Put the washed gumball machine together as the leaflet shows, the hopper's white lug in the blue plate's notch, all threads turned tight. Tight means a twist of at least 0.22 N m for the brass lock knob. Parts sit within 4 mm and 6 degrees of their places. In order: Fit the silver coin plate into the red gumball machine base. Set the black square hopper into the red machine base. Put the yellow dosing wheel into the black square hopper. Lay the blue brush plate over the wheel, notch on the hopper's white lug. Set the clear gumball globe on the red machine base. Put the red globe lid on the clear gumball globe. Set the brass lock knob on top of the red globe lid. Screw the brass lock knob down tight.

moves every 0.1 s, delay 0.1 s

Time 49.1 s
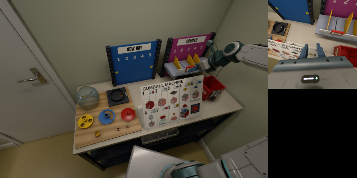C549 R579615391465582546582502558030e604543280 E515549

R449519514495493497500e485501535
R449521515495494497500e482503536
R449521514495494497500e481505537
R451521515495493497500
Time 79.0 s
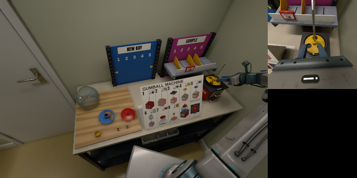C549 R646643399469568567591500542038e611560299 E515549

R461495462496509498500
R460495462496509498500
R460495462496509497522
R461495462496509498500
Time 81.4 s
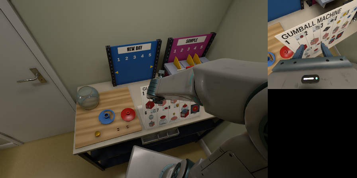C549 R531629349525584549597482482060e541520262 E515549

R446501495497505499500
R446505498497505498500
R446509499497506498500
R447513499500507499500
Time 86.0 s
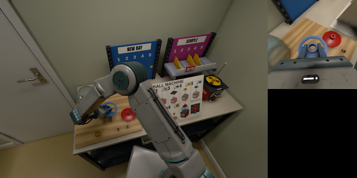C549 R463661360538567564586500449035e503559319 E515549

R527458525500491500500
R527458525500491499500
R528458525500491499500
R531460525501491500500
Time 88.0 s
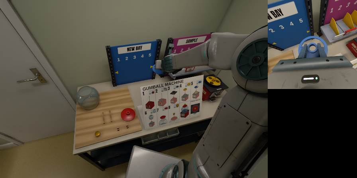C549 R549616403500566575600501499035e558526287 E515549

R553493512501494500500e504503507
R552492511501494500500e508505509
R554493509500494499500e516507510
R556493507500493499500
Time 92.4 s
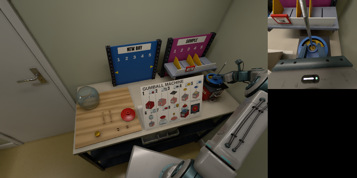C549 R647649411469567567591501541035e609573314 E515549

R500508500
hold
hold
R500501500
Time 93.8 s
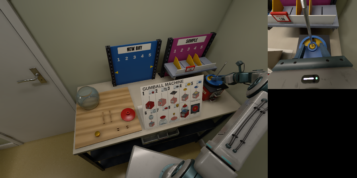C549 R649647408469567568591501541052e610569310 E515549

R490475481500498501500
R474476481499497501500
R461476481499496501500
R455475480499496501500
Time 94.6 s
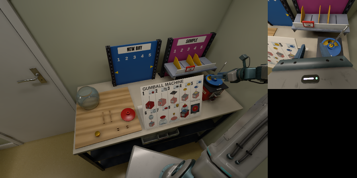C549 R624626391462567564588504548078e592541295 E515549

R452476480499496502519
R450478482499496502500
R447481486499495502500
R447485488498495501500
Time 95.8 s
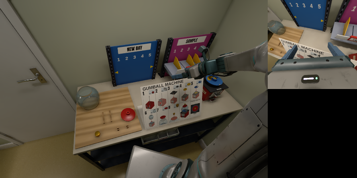C549 R558613380451570552578508562110e561524279 E515549

R445509507499496499500
R445509507499496499500
R445509506498496499500
R445509505498496499500
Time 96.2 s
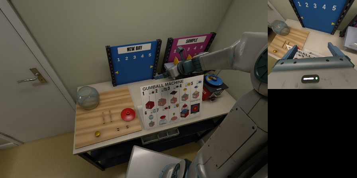C549 R535617382450572548574508566110e557524282 E515549

R446509504499496498500
R446510503499497498500
R445510501500497499500
R445511501501497500500
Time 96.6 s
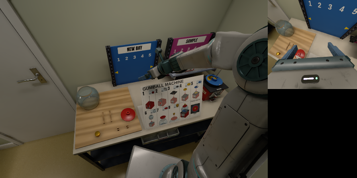C549 R512621384449574544571507570110e553525288 E515549

R445511500502497501500
R446511499502497501500e495508520
R446511498502497501500
R446511497502497501500
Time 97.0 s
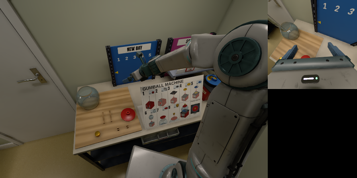C549 R490626383447573543568506573110e550528296 E515549

R445511496502498501500
R445512495503498500500
R446512494503497500500
R446512495502497501500
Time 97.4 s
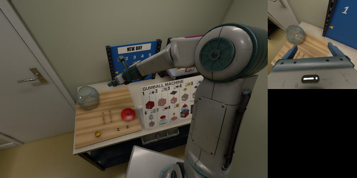C549 R467631381445571544565504576110e544534306 E515549

R446512495502497501500
R445511495502498501500
R446511495503498501500
R447511495502497501500
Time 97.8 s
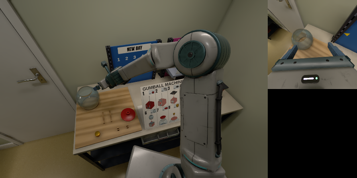C549 R444636379443569544562502578110e535542316 E515549

R453510496502497501500
R459508496502498501500
R469506497
R477505498501499500500
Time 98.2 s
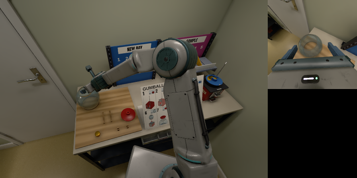C549 R426640376440567544560501580110e525549321 E515549

R487502498501499500500
R495501499
hold
hold
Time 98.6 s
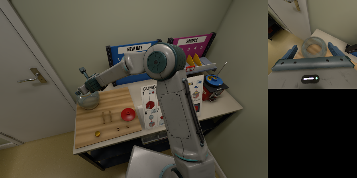C549 R421641376440567544559500581110e522551322 E515549

R496507503
R493514506
R491519508
R491518508
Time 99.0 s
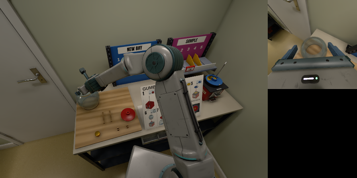C549 R419645378440567544559500581110e521555325 E515549

R493515506
R495513505
R497511503
R498510502
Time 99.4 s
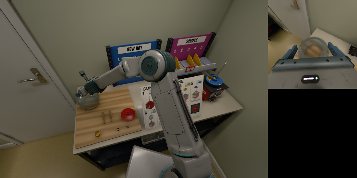C549 R416652380440567544559500581110e519561329 E515549

R499506502
hold
hold
R500499499500500500460
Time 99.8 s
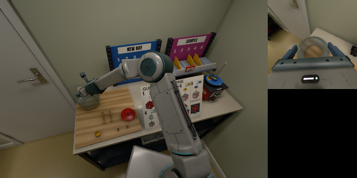C549 R416654381440567544559500581110e518563330 E515549

R500500500500500500460
R500500500500500500460
R500500500500500500490
R500500500500500500490
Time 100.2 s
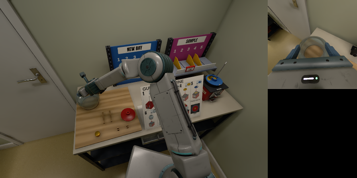C549 R416654381440567544559500581090e518563330 E515549

R500500500500500500490
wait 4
R500490500
R502480500e496481484
R509471501501501501500e501474480
R519470502501502500500e509473481
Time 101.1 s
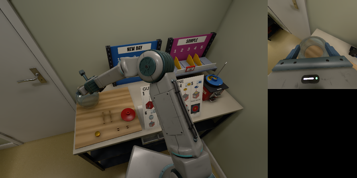C549 R417647381440567544559500581090e518556325 E515549

R534473507500504500500e521474485
R544476508500504500500e529476487
R550478509500505501500e533477486
R551477509500505500500e531477483
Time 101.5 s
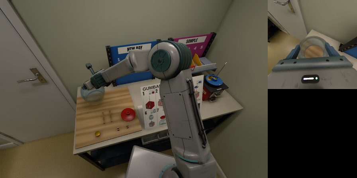C549 R433637384443567547564500577090e529546319 E515549

R551477509500505500500e528477479
R551477509501505500500e525477476
R552478509501505500500
R552477509500505500500
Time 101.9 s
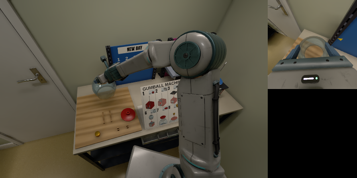C549 R457627388446567552570500572090e539537310 E515549

R552477509500506500500
R551477508500506500500
R552478508500506500500
R552477509500507500500
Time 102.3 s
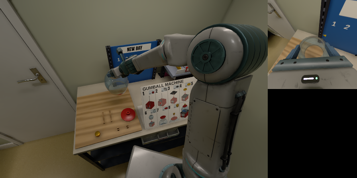C549 R476619392450567555575501566090e542529296 E515549

R552477509501509500500
R552477508501510500500
R553477507500511500500
R553477507500511501500
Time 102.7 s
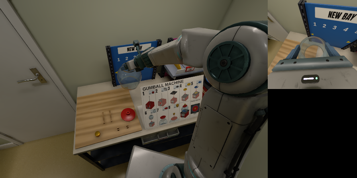C549 R497610395458567562583501556090e544525286 E515549

R553478507500511500500
R554478508500510500500
R553477507500510500500
R553477507500511500500
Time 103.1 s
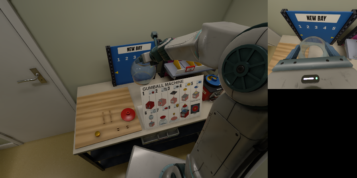C549 R520601399468567567590501543090e546523280 E515549

R553477506501511500500
R553478506501511500500
R553478507500511500500
R553479507500511500500
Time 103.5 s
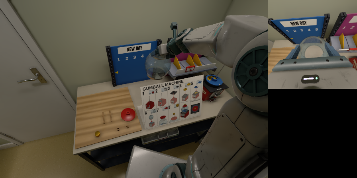C549 R542592402479567571596501528090e548522277 E515549

R554480506500511500500
R555481505500511500500
R556482505500511500500
R555484505501511500500
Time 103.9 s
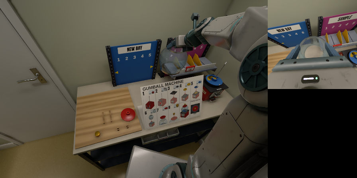C549 R564584405490567573599501513090e550522278 E515549

R556486504501510500500
R556487503500510500500
R557488503500511500500
R557490503500511499500
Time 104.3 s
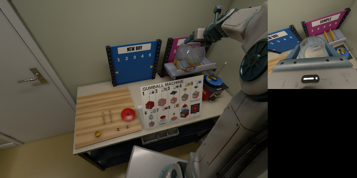C549 R588579406501567574600501498090e553524282 E515549

R557491503500510499500
R558492502500511500500
R558492502501511500500
R557492502501510499500
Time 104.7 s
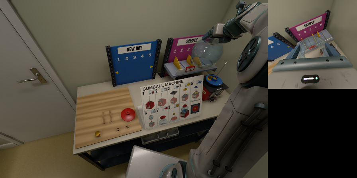C549 R611575408512567573598501482090e558527289 E515549

R557493503500509499500
R557495504500507500500
R556497505500504500500
R554500505
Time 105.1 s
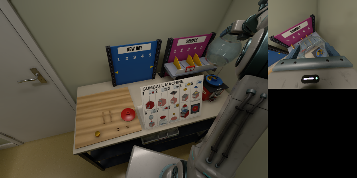C549 R635574410520568571596501473090e567533299 E515549

R543512504
R529526503
R513537502
R504542500
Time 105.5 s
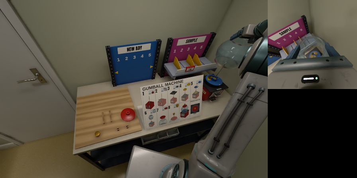C549 R648583411520567571596500473090e576539305 E515549

R499546500
R500546500
R500544500
R500541499
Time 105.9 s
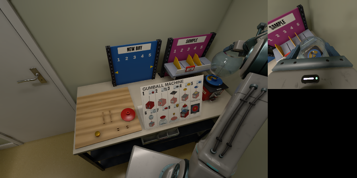C549 R648602412520567571596500473090e579541306 E515549

R500534499
R499525499
R499513499
hold
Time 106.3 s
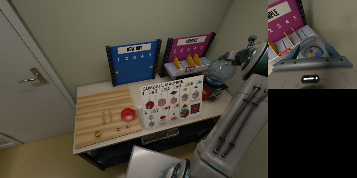C549 R648613411520567571596500473090e582543307 E515549

R499500500
hold
R500500500
R500503499
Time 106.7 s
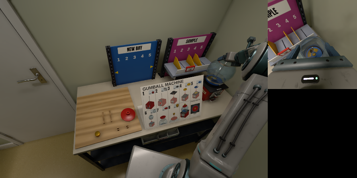C549 R648614411520567571596500473090e582543307 E515549

R499507499501500499500
R499510499
R500511499
R500513500
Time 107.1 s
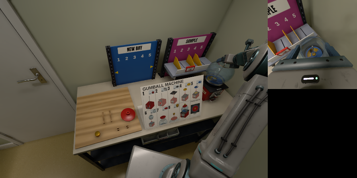C549 R648618411520567572596500473090e583543307 E515549

R500514500
R500511500
R500508499
R500507500
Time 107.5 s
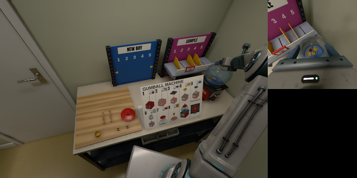C549 R648623411521567572596500473090e585545307 E515549

R499507500
R500504500
R500501499
hold
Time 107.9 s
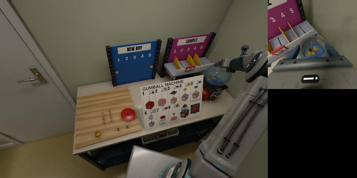C549 R648624411520567572596500473090e586545307 E515549

hold
R500500500
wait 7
R500500500500500500520
hold
hold
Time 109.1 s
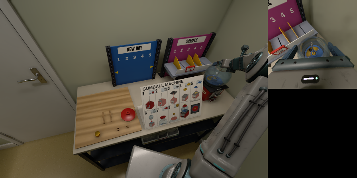C549 R648624411520567572596500473110e586545307 E515549

hold
R499498498
R498491491
R495482484
R492476479
